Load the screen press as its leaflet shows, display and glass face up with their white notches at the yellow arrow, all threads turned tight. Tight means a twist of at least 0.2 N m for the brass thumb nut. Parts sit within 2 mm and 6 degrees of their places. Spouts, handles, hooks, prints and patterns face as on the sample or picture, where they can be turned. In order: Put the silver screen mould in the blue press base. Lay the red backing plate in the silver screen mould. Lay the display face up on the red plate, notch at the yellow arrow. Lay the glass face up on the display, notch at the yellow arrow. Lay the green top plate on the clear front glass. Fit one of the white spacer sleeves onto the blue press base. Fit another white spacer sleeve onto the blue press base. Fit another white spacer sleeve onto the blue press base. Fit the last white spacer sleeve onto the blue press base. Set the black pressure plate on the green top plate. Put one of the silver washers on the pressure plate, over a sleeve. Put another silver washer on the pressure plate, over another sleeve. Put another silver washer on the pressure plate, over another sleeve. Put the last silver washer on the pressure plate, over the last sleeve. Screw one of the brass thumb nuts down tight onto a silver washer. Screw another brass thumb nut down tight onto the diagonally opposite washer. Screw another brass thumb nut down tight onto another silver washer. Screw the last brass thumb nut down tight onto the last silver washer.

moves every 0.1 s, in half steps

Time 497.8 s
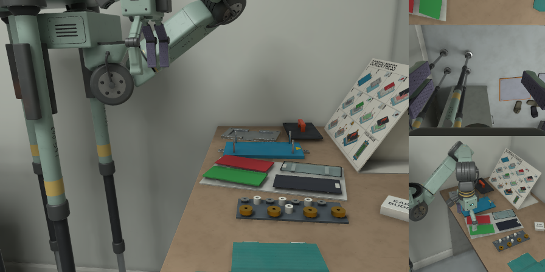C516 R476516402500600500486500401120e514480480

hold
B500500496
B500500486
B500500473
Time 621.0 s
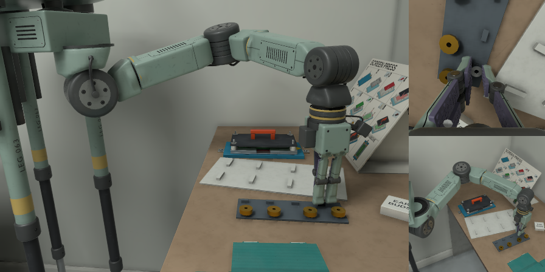C516 R557577397500600500489500599014e513507476

R503444554
R504448584
R505460603499500503500
R507474616e450496575
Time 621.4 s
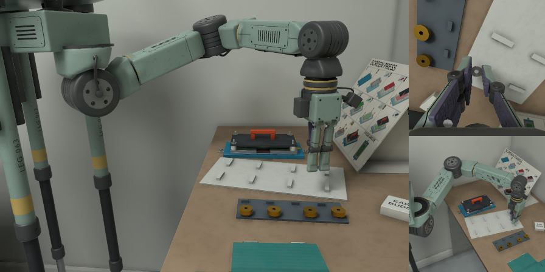C516 R558566414500600500489500599014e505502488

R505484618e451504570
R505492618
R505498618
R507504621
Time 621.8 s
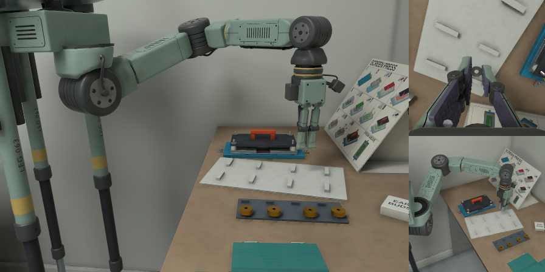C516 R559564440499600499489500599014e494503503

R508508618
R506514608
R503518590
R501518562
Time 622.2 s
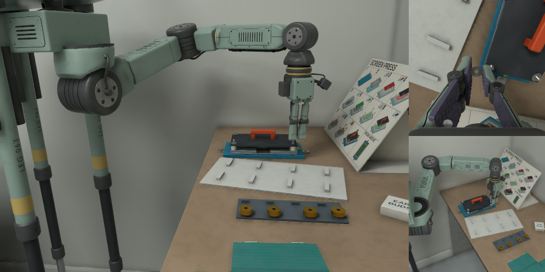C516 R560566461499600499489501599014e484506513

R501516533
R502508513
hold
hold
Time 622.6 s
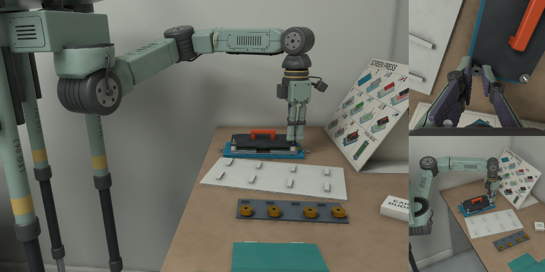C516 R560569468499600500489500599014e482507514

hold
hold
R499504498
R501508497
R502510499
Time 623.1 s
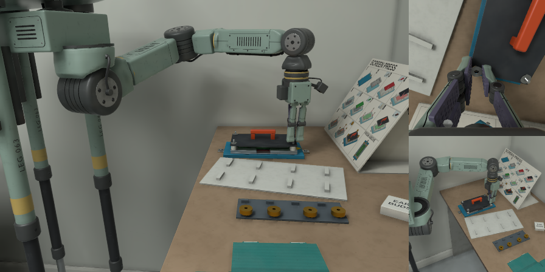C516 R560570468499600500489500599014e483507514

R500510500
R500510500
R500510500
R500508500
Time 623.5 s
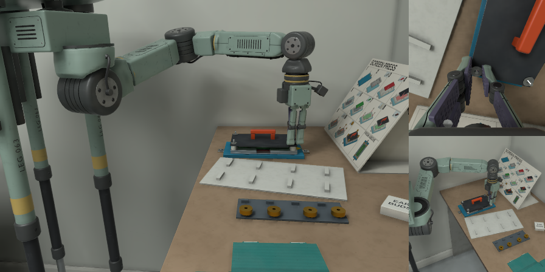C516 R560572468499600500489500599014e483508514

R500508500
hold
hold
R500504500500500500510
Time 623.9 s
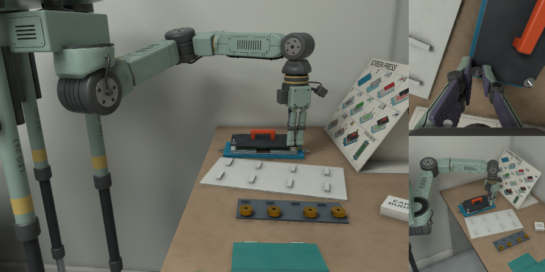C516 R560572468500600500489500599014e483509514

hold
hold
hold
R499498503
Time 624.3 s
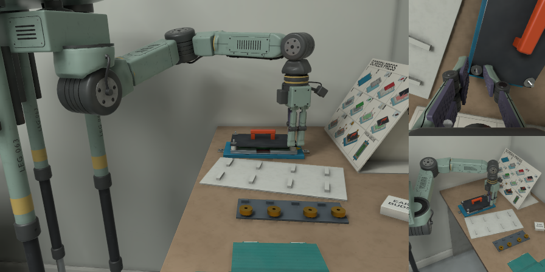C516 R560572468500600500489500599024e483509514

R498486501
R499468496500498500500
R497452488500492500500
R489452466500482500500
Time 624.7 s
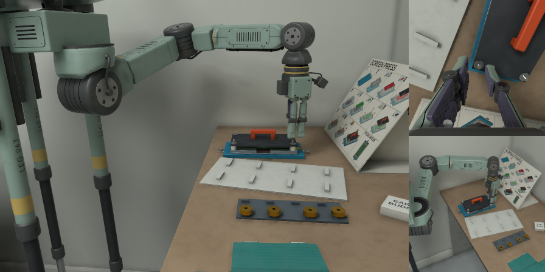C516 R559564466500600500484500599024e483505513

R479462441500470500500
R471476418500458500509
R465488403500450500500e523488477
R463500397500448500500e535508476
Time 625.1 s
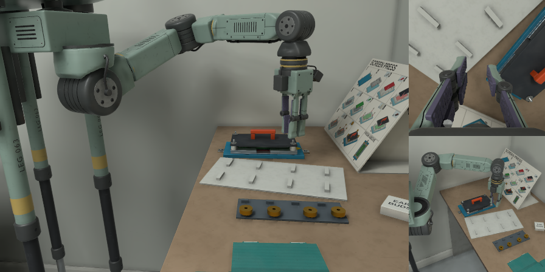C516 R553560447500600500453500588033e485500509

R462508395498448501500e539508471
R462512395498450501500e544512465
R462516395500452500500e547510458
R461520393500454500500e545498450
